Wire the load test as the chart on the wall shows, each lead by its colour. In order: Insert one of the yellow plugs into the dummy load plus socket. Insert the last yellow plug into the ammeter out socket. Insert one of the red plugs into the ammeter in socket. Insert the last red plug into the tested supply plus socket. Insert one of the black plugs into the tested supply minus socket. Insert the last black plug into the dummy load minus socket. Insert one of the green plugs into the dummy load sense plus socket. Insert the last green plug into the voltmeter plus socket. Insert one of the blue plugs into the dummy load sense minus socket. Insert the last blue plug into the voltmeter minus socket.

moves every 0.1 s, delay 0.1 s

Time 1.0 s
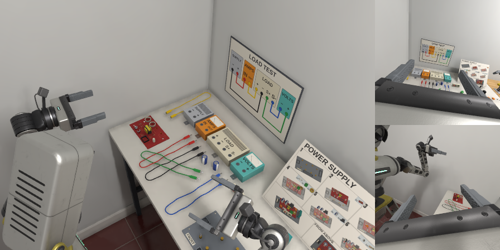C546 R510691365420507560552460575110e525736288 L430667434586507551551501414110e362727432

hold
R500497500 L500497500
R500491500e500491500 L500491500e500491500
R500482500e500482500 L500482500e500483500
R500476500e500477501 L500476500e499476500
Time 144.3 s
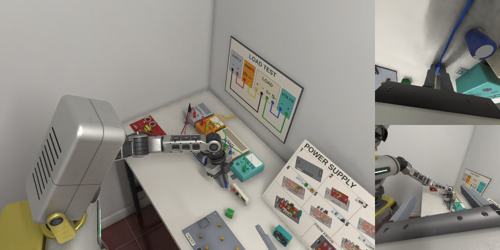C546 R527675326463507593584460536110e499719252 L539779430526593473573500568012e453729442

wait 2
L500496500
L500491499
L498482497
L495476495
L493473494
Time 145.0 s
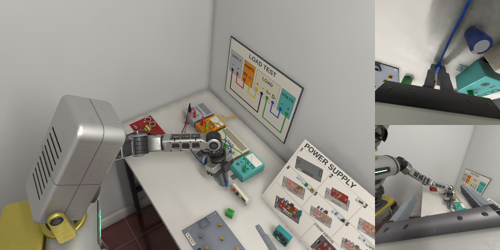C546 R527675326463507593584460536110e499719252 L539775430526593473573500568012e453728443

L493473494
L493472493
L492472493
L492472494501501500500
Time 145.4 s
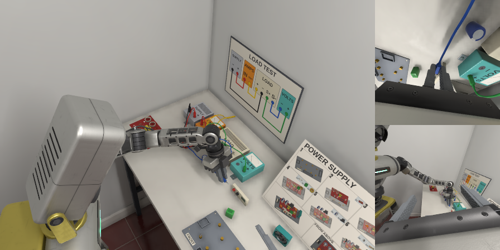C546 R527675326463507593584460536110e499719252 L536763427526593473573499568012e451725446

L493472496505504500500
L494472497514511499500
L495472499523518498500
L498472504529522497500
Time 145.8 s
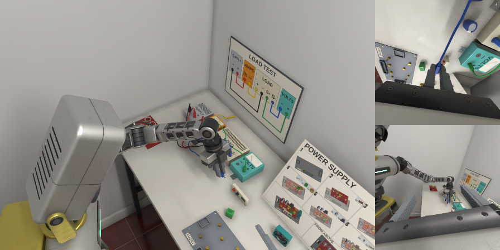C546 R527675326463507593584460536110e499719252 L533750425525595481578492562012e452721449

L502473510531524496500
L506478516531524496500
L511485520531524497500
L515493522531523497500
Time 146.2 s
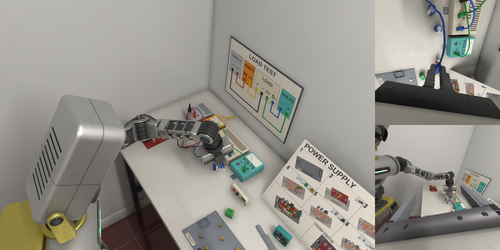C546 R527675326463507593584460536110e499719252 L533739429530594515592468522012e457713450

L518499523531524496500
L518505523531524496500
L517510522531524496500
L516515519531524496500
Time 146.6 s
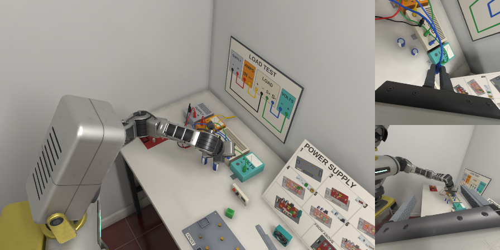C546 R527675326463507593584460536110e499719252 L541738439545578543589464472012e456710452

L515518517531524496500
L512522514531524496500
L509525510529522496500
L506527506522517497500
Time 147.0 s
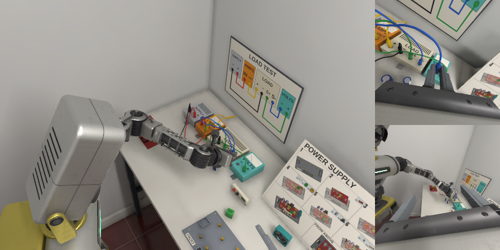C546 R527675326464507593584460536110e499719252 L547746446566551554570484430012e450711455

L504526504513510498500
L505520504506505499500
L509513505
L511507507
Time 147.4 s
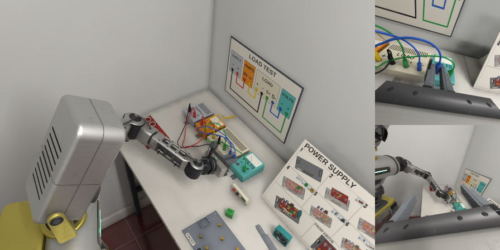C546 R527675326464507593584460536110e499719252 L549756449577537551555500417012e447715455

L512504507
L508501505
hold
hold
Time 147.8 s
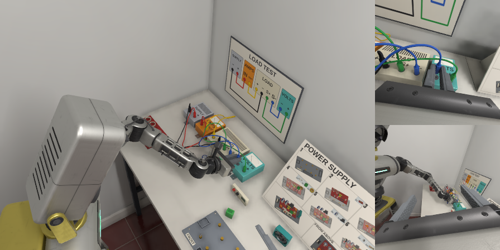C546 R527675326464507593584460536110e499719252 L554759451577537551555500417012e450716453

hold
hold
L500503498
L501506497
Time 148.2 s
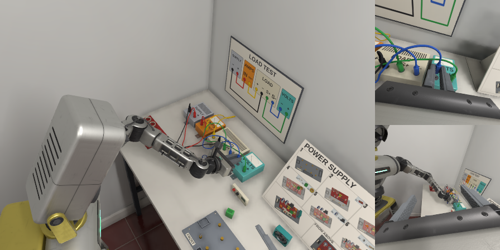C546 R527675326463507593584460536110e499719252 L554759451577537551555500417012e450716453

L501509497
L500510499
L499514500499500501500
L499520499498500503500
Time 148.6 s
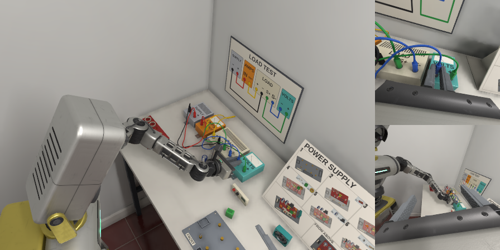C546 R527675326463507593584460536110e499719252 L554762451578537552555500417012e450718452

L498523499497500504500
L497524498497500505500
L497523498497500506500
L497520498
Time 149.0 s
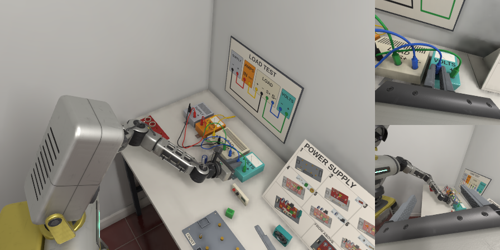C546 R526674326463507593584460536110e499719252 L554765451577537552556499417012e451720450

L498514499498501504500
L498508499499501502500
L499503499499500501500
L499498499500500500500
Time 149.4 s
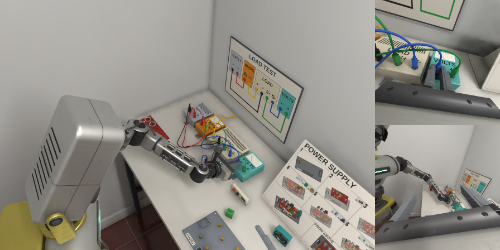C546 R527675326464507593584460536110e499720252 L554765451577537552556500417012e451720451

L499497499
hold
hold
L499497499500500500512
L498497499
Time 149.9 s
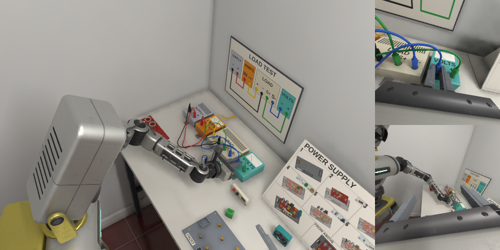C546 R527675326463507593584460536110e499719252 L554765451577537552556500417012e450719451

hold
L499500500
hold
hold
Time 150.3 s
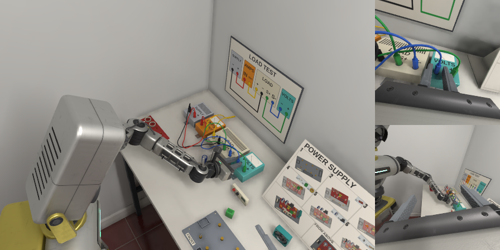C546 R527675326463507593584460536110e499719252 L554764450577537552556500417024e450719451

hold
hold
L496495497e499495504
L490490493
L482482488499500501500
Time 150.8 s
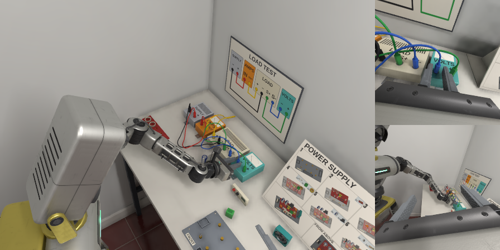C546 R527675326463507593584460536110e499720252 L552763449577537552556500417024e450718452

L475476484497500504500
L471473482493500511500
L469474480488500518508
L469475479485500522500
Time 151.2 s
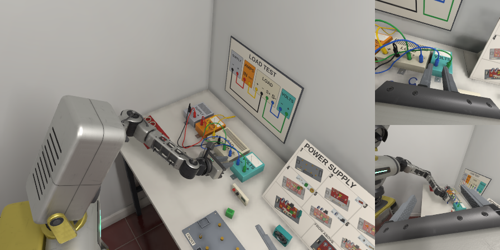C546 R527675326463507593584460536110e499720252 L541753442572549548556500417024e445713457

L470478479485500523511
L476484483487500520500
L485490489490500515500
L493495495495500508500
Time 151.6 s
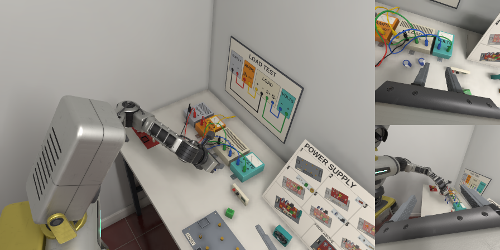C546 R527675326463507593584460536110e499720252 L530744434553577535556500417040e444704460

hold
hold
hold
hold
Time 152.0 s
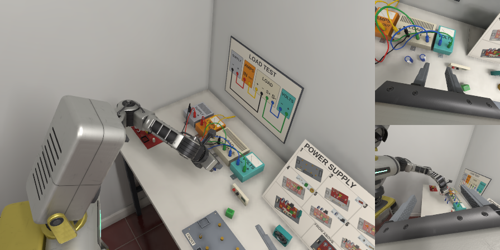C546 R527675326463507593584460536110e499720252 L529744434550580533556500417040e445703460

hold
hold
hold
hold
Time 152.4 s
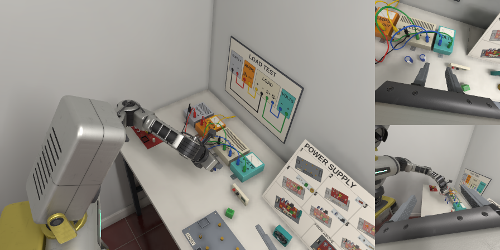C546 R527675326463507593584460536110e499720252 L529744434550580533556500417040e445703460

hold
hold
hold
hold
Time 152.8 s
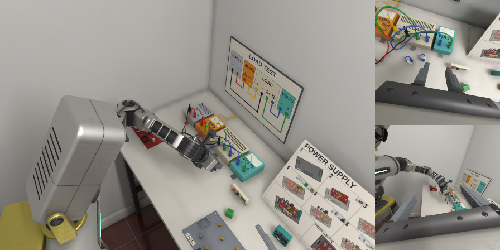C546 R527675326463507593584460536110e499720252 L529744434550580533556500417040e445703460

done
